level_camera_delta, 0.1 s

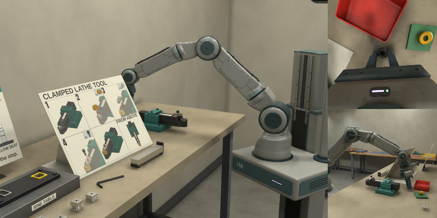R -200 514 1744, -26 97 -1, -6 -1 100, 31. Base. Camera 1388, 0 25 97, 100 0 0

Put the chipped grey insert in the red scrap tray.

R495465498500499501491 B500500500
